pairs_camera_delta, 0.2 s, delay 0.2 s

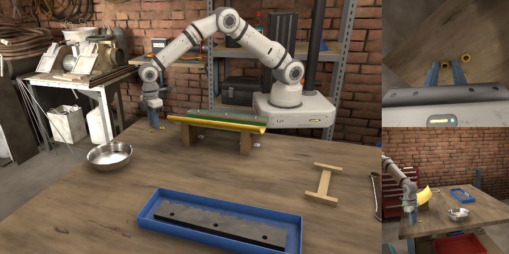R -159 -13 1249, 5 90 43, 60 32 -73, 27. Base. Camera 529, -4 -90 -43

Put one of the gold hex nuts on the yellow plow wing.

position x=+0 y=+0 z=+0 grip=-17 | base forward=+0 left=+0 turn_left=+0.0
